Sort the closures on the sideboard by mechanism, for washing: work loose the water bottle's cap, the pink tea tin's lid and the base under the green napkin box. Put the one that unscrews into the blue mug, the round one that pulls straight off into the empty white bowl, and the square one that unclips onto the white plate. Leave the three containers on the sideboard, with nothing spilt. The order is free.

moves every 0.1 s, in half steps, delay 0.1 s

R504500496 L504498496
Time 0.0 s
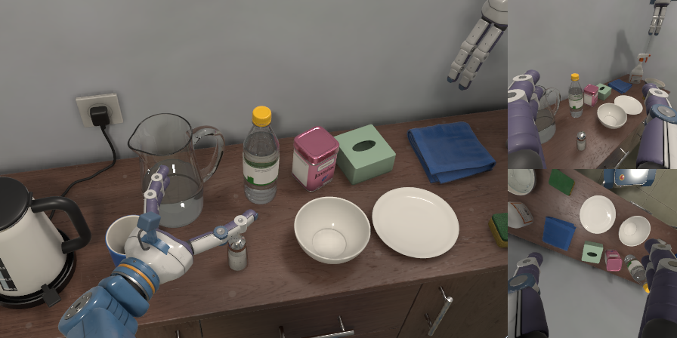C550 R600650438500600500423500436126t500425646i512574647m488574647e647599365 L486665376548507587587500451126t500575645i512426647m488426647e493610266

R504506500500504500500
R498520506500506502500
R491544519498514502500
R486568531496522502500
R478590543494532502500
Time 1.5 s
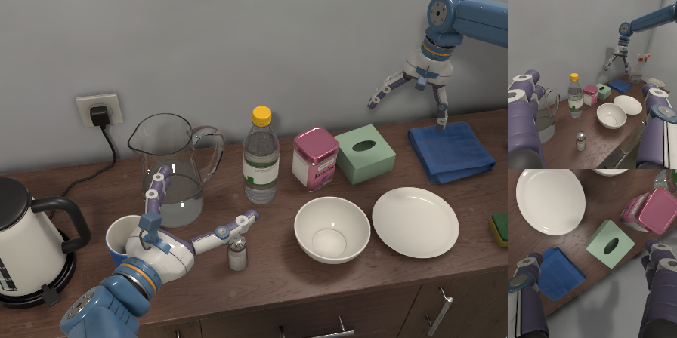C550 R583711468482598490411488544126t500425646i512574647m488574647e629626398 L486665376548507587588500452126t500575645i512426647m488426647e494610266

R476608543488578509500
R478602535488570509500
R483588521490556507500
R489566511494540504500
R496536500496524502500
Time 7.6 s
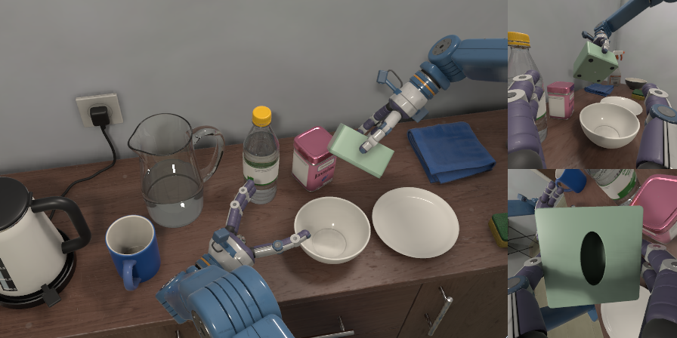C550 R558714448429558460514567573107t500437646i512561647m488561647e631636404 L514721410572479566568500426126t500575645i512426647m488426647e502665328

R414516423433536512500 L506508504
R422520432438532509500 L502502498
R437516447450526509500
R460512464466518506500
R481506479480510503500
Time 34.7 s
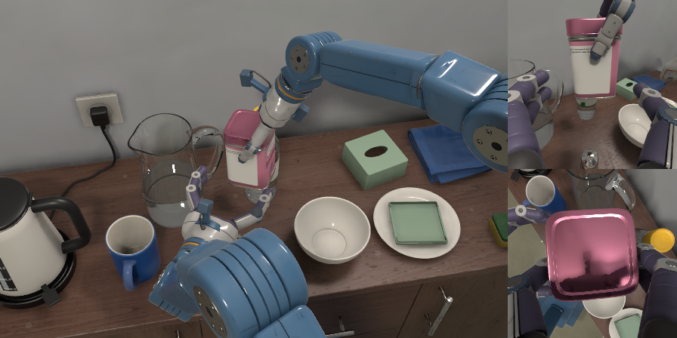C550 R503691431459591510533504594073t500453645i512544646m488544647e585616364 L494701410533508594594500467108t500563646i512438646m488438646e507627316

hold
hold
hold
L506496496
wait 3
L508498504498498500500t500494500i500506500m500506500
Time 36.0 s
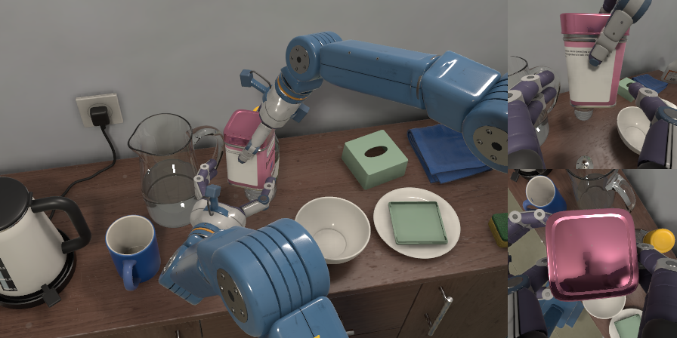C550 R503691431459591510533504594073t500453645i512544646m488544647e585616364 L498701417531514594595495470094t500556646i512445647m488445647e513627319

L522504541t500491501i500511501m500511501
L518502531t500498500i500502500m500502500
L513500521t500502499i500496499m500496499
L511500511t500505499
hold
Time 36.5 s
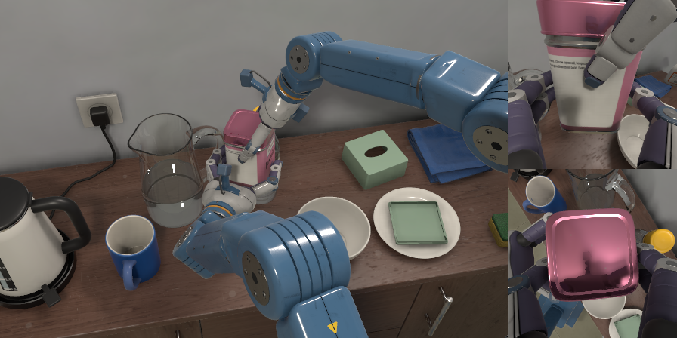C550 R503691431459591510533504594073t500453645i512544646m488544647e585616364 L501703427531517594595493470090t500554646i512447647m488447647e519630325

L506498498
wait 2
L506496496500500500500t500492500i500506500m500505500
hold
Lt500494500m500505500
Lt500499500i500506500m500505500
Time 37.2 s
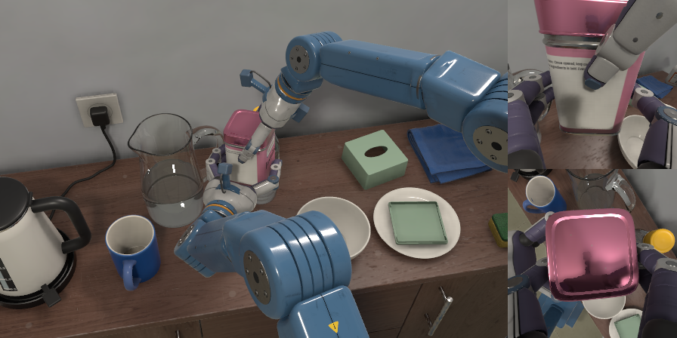C550 R503691431459591510533504594073t500453645i512544646m488544647e585616364 L501703427530517594595493471085t500551646i512449646m488448646e519631325

Li500505500m500505500
Li500506500m500505500
Lt500498500i500505500m500505500
Lt500497500i500500501m500505500
Lt500496500i500499500m500501500
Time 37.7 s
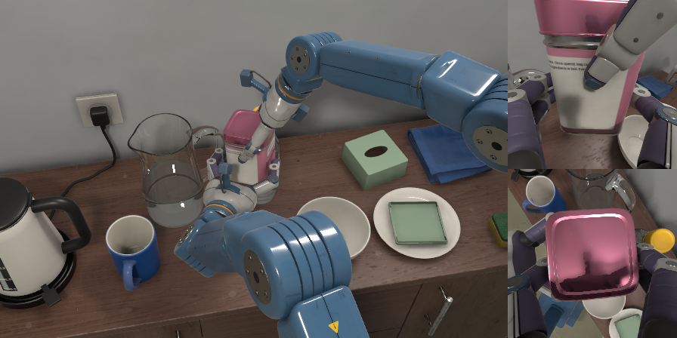C550 R503691431459591510533504594073t500453645i512544646m488544647e585615364 L501703427530517594595493471077t500549646i512454646m488454646e519631325

Lt500494500i500506500m500505500
Lt500480498i500518498m500517499
Lt500467493i500528496m500528496
Lt500463492i500530495m500530495
Lt500461490i500531494m500532494
L506498496
hold
Lt500462491i500532494
Rt500519498i500484498m500483498
Rt500506500i500494500m500494500
Rt500499500i500501500m500501500
Rt500497500i500503500m500503500
Rt500496500i500505500m500505500
Rt500491500i500511500m500511500
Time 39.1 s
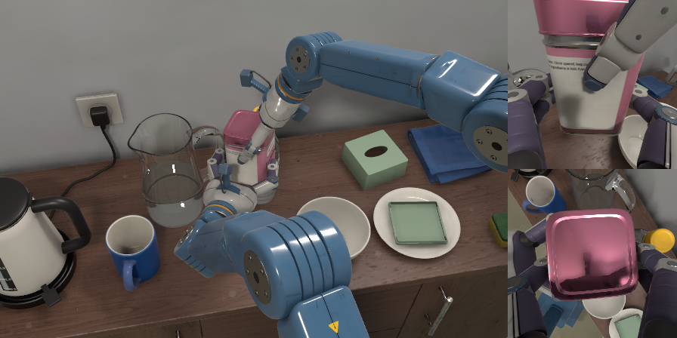C550 R503691431459591510533504594079t500450645i512546647m488546647e585616364 L501703427530517594595493471072t500546645i512456646m488456647e519631325

Rm500509500
Rt500496500i500505500m500505500
Rt500501500
hold
Rt500501500
hold
R504496494
hold
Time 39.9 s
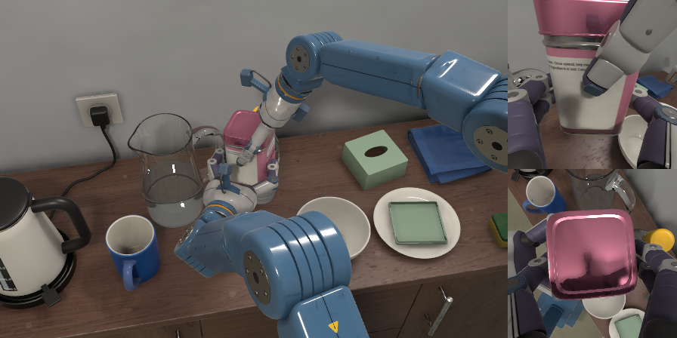C550 R503691431459591510533504594093t500444645i512555647m488555647e586615364 L501703427530517594595493471072t500546645i512456646m488456647e519631325

hold
R502492494496498498500
R500486494494498496500
R498480496490496493500
R504484496483494487500
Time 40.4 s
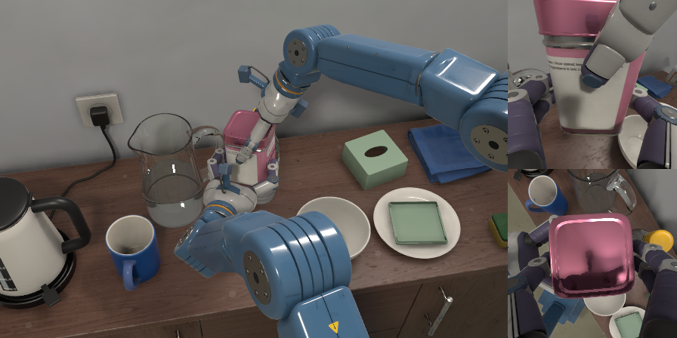C550 R503689431461592507532507595093t500444645i512555647m488555647e585617366 L501703427530517594595493471072t500546645i512456646m488456647e519631325

R510490491481494483500
R515498489483496485500
R519510483487498489500
R521518479490500493500
hold
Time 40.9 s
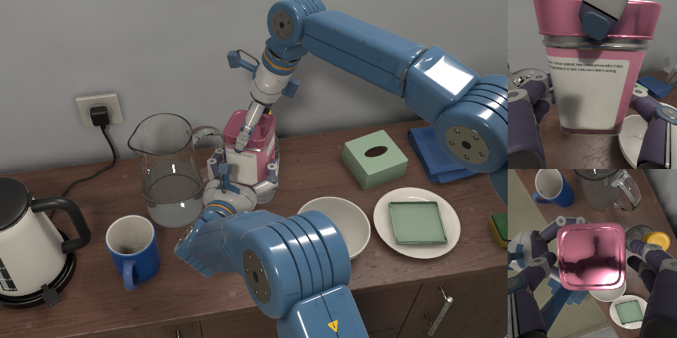C550 R502684432470595496530514595093t500444645i512555647m488555647e582626374 L501703427530517594595493471072t500546645i512456646m488456647e519631325

R523524479494500494500
hold
hold
hold
hold
Rt500505500i500495500m500496500
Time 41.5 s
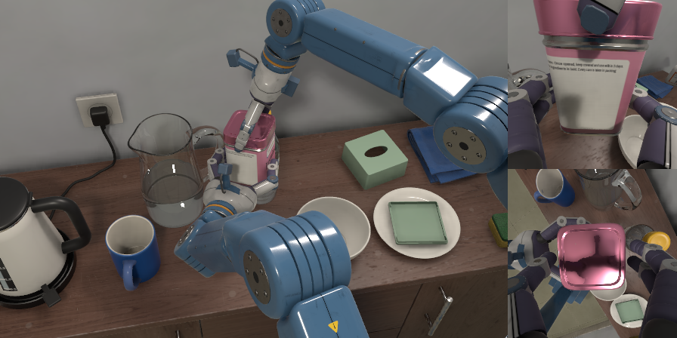C550 R502684432470595495530514594093t500444645i512555647m488555647e582627375 L501703427530517594595493471072t500546645i512456646m488456647e519631325

hold
Rm500496500
Ri500495500m500496500
Rt500497500m500495500
Rt500504501m500496500
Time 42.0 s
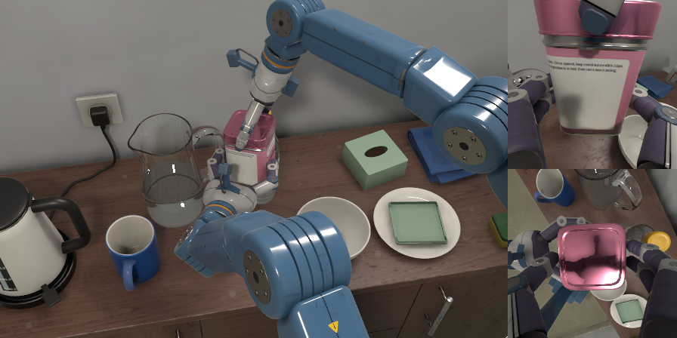C550 R502684432470595495530514594086t500448645i512550647m488550647e582627375 L501703427530517594595493471072t500546645i512456646m488456647e519631325

Rt500521500i500486500m500486500
Rt500536495i500476498m500476498
Rt500539493i500472497m500472497
Rt500539492i500469496m500469496 L506500496
Rt500539492 L506504496
R523524479 L506510494
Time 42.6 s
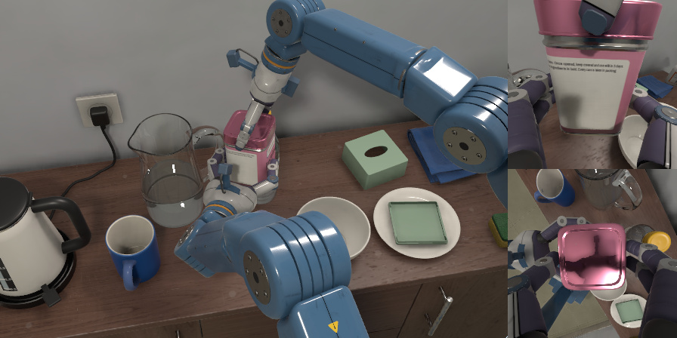C550 R502684432470595495530515594081t500451646i512549647m488549647e582627375 L501703427530517594595493470072t500546645i512456646m488456647e519631325

R523520479m500468496 L506518492
R523522479 L506524492
R523524479 L508526492
R523524479 L508522492
L506512494
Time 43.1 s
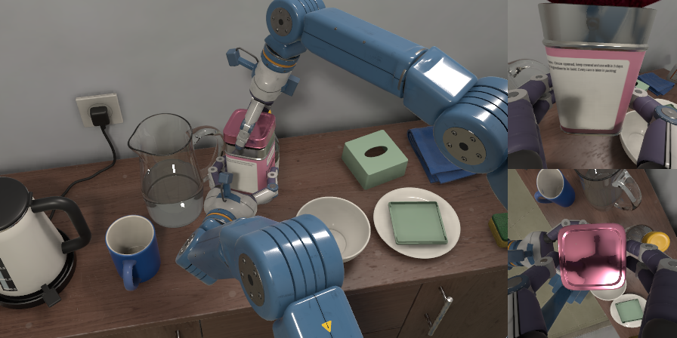C550 R502683432470595495530514594081t500451645i512549647m488549647e582628375 L502709426530517594595493471072t500546645i512456646m488456647e518634327

hold
hold
hold
hold
R529522478
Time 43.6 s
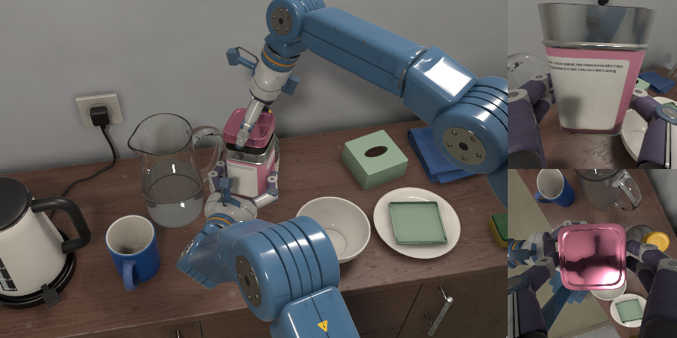C550 R502683432470595495530514594081t500451645i512549647m488549647e582628375 L502711426530517594595493471072t500546645i512456646m488456647e517636327

R539512478496500496500
R559496479498502498500
R577486480500506500500
R599492481500510498500
R611510480500514496500
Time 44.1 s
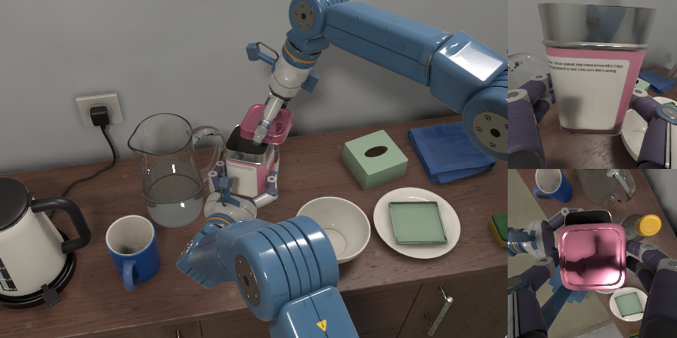C550 R512680431468595497532514594081t500451645i512549647m488549647e588618370 L502711426530517594595493470072t500546645i512456646m488456647e517636327

R607534482502514496500
R593558485504516496500
R573584484504516494500
R555600483504514492500
R543612482504512492500
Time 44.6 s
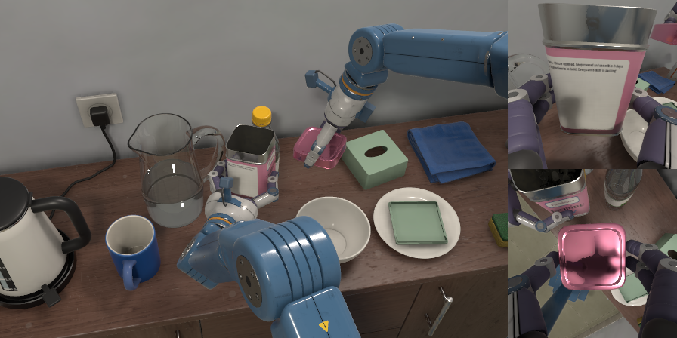C550 R536694428472596503545511589081t500451645i512549647m488549647e602604364 L502711426530517594595493470072t500546645i512456646m488456647e517636327

R533616480504512492500
R527618477504512494500
R523614477506510494500
R521606477506508494500
R517592477504508494500
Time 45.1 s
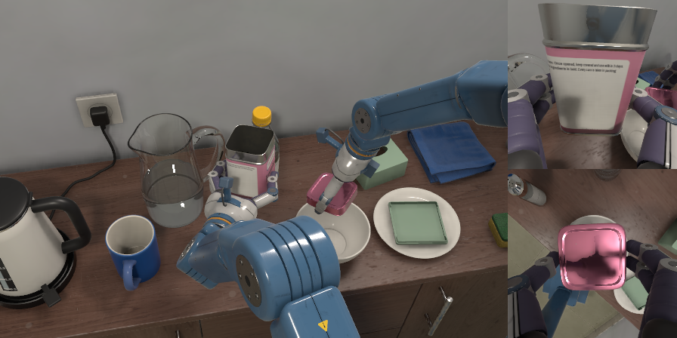C550 R543725424479597508554505584081t500451645i512549647m488549647e596610368 L502711426530517594595493471072t500546645i512456646m488456647e517635327

R513566481504506496500
R507538488
R503514490
R504502492500500500500 L508496496
hold
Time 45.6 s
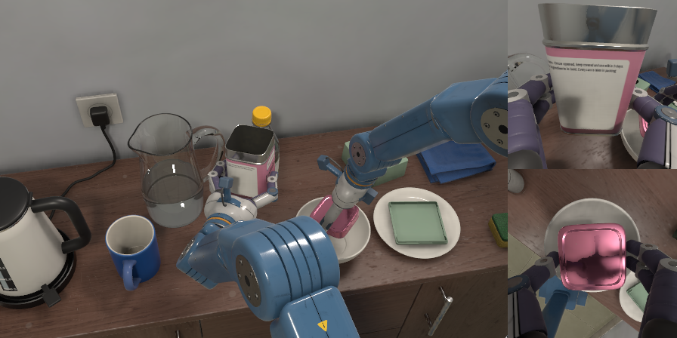C550 R545738421482598511557501582081t500451645i512549647m488549647e590616370 L502711426530517594595493471072t500546645i512456646m488456647e517635327

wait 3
R500496494
hold
R500498494
R500498494
hold
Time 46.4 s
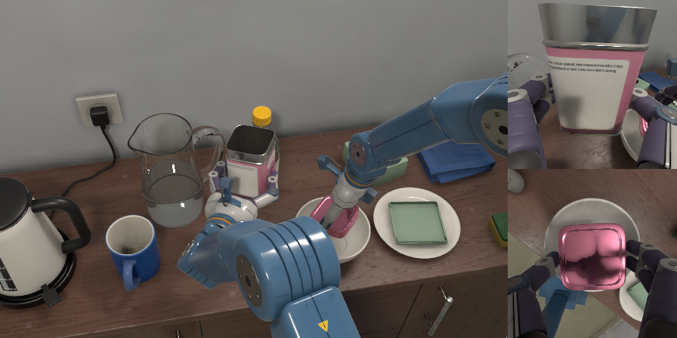C550 R545738421482598511557501582081t500451645i512549647m488549647e589616370 L502711426530517594595493471072t500546645i512456646m488456647e517636327

hold
R502506492
R500516492
R500532492
R500544492
R499552490
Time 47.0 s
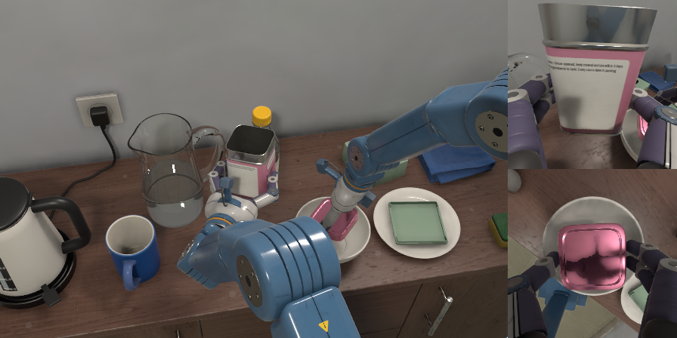C550 R545741421482598511558501582081t500451645i512549647m488549647e588618371 L502711426530517594595493471072t500546645i512456646m488456647e517636327

R499552490
R502542492
R502530492
R502516492
R501508490
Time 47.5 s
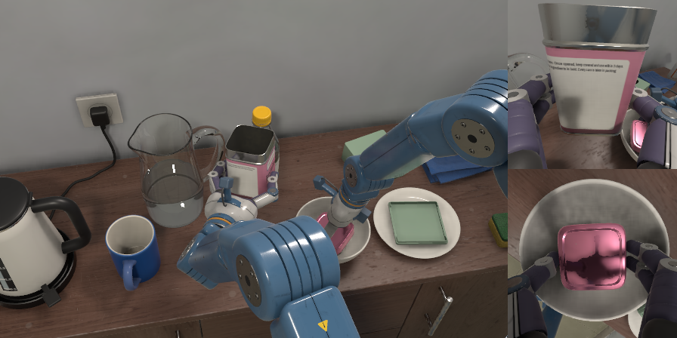C550 R545753421482598511557501582081t500451645i512549647m488549647e584626376 L502711426530517594595493471072t500546645i512456646m488456647e517636327

hold
R502498492
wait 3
Rt500529496i500476498m500476498
Rt500510500i500492500m500492500
R502496492t500499500i500501500m500501500
Rt500497500i500503500m500503500
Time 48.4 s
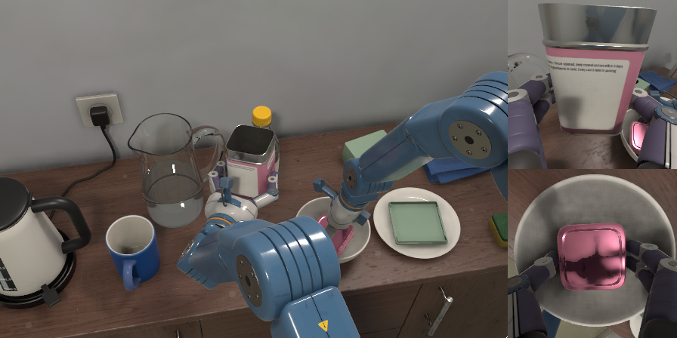C550 R545754421482598511558501582083t500450645i512549647m488549647e584627376 L502711426530517594595493471072t500546645i512456646m488456647e517636327

Rt500496500i500505500m500505500
Rt500491500i500509500m500509500
Rt500493500i500506500m500506500
Rt500496500i500503500m500503500
hold
hold
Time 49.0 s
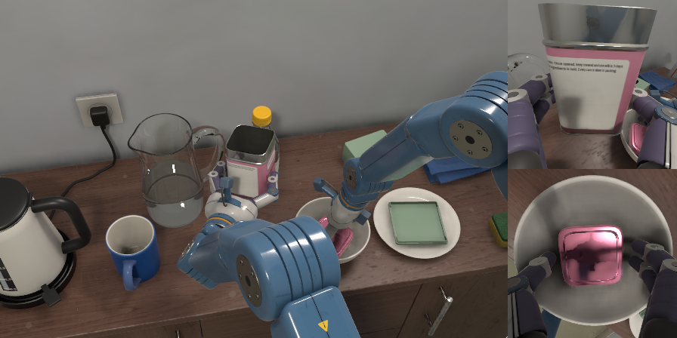C550 R545754421482598511557501582097t500443646i512557647m488556647e584626376 L502711426530517594595493471072t500546645i512456646m488456647e517636327

hold
R502498492t500497500
R502494492t500496499m500502499
R502482492
R502466492
R500442494t500501500
R496422496500498502500m500500501
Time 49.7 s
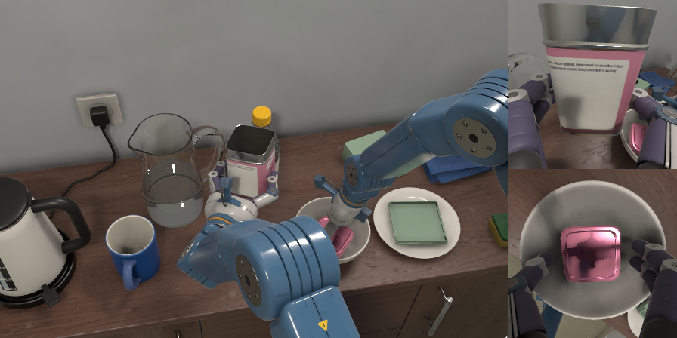C550 R545751421482598511557501582101t500440645i512557647m488558646e585624375 L502711426530517594595493471072t500546645i512456646m488456647e517636327

R490402499498494504500
R484390501498492506500
R476382503498490506500m500499500
R472380505498490506500
R466378508498488506500
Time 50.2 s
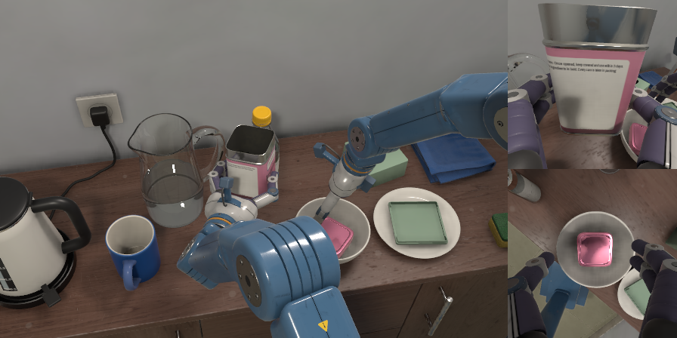C550 R541726422478597510553503584099t500441645i512557647m488558647e592611366 L502711426530517594595493470072t500546645i512456646m488456647e517636327

R460380508496488508500
R454386508496486508500
R446392509497486510500
R432402510499484510500
R424422510499482512500
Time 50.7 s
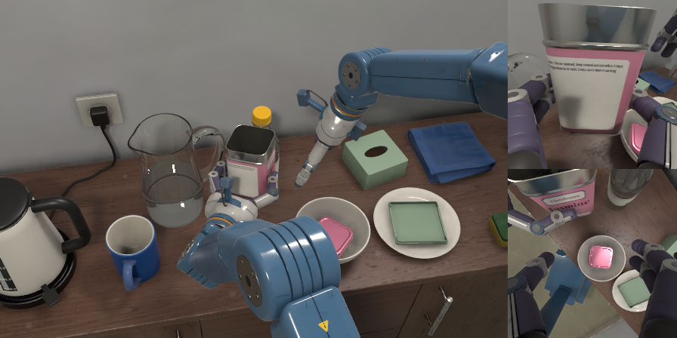C550 R530696425471596505543508590099t500441645i512557647m488557647e597605361 L502711426530517594595493471072t500546645i512456646m488456647e517636327

R418452510497482512500
R422488510497486510500
R436524507498490506500
R452546501498494506500
R468554494
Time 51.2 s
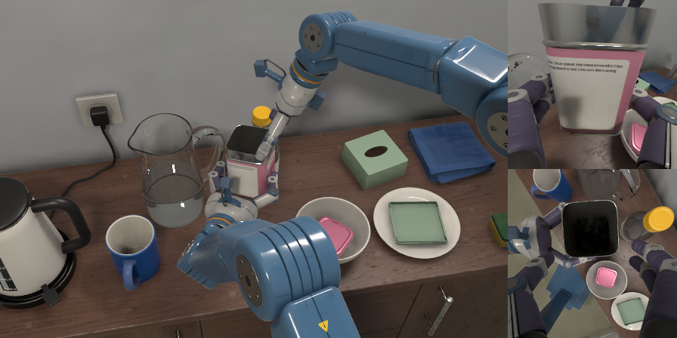C550 R510687429465593499531513594099t500441645i512557647m488557647e589615367 L502711426530517594595493471072t500546645i512456646m488456647e517635327

R479550491
R489538491
R494524492
R498512494
R502504494
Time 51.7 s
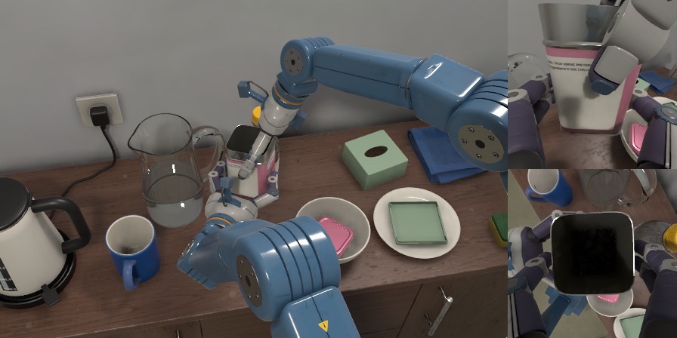C550 R504699429463593498530514594099t500441645i512557647m488557647e583621370 L502711426530517594595493471072t500546645i512456646m488456647e517635327

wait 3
R504498492
hold
hold
R504498494
hold
hold
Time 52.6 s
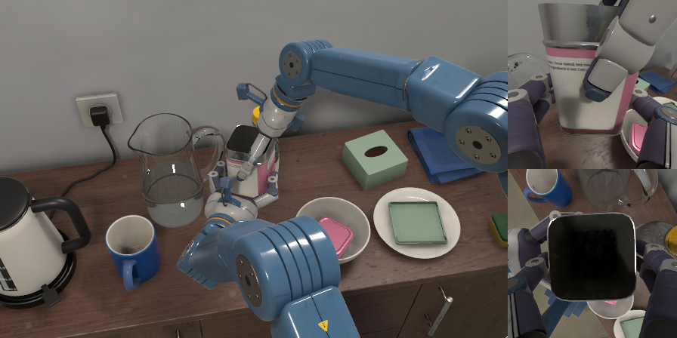C550 R503700429463593498530514595099t500441645i512557647m488557647e583622370 L502711426530517594595493471072t500546645i512456646m488456647e517636327

R506498492
Rt500505501i500496500m500496500
hold
Rt500504500i500496500m500496500
Rt500502500i500495500m500496500
Rm500496500
Rt500502500i500495500m500495500
Rt500503500i500495500m500495500
Rt500504500i500495500m500495500
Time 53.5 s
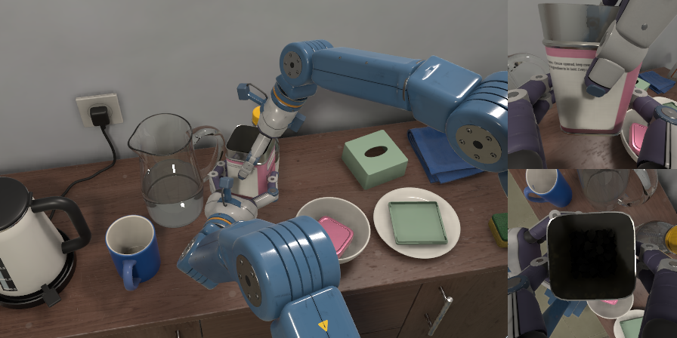C550 R503700429463593498530514594085t500447646i512549647m488549647e583622370 L502711426530517594595493471072t500546645i512456646m488456647e517636327

Ri500495500m500495500
Rt500503500i500495500m500495500
Rt500503500i500501500m500501500
Rt500504500i500501500m500501500
Rt500500499i500499500m500499500
